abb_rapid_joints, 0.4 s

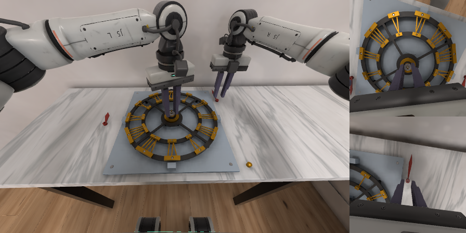R joints 101 24 -94 55 -82 96 31, 599 -205 40, 0 0 -100, 2 -100 0, 23. L joints 104 12 -89 83 -77 96 97, 461 11 60, 0 0 -100, -42 91 0, 23. Torso joints 204. Base. Head 0 46. Camera 150 0 354, 70 0 -72, 0 -100 0
T_ROB_R: MoveAbsJ [101.0,23.5,-93.7,55.4,-82.0,96.5,30.8], vmax, fine, tool0;
T_ROB_R: g_MoveTo 23.2;
T_ROB_L: MoveAbsJ [103.9,12.2,-88.5,82.7,-77.1,96.0,96.5], vmax, fine, tool0;
T_ROB_L: g_MoveTo 23.0;
Set_torso [203.9];
Set_base [0.0,0.0,0.0];
Set_head [-0.1,45.9];

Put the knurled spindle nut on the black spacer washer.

T_ROB_R: MoveAbsJ [101.0,23.4,-93.7,55.2,-82.0,96.5,30.7], vmax, fine, tool0;
T_ROB_L: MoveAbsJ [101.3,12.2,-85.5,83.0,-79.8,98.0,44.0], vmax, fine, tool0;
T_ROB_L: g_MoveTo 10.5;
Set_base [0.2,0.0,0.0];
Set_head [-0.1,45.8];
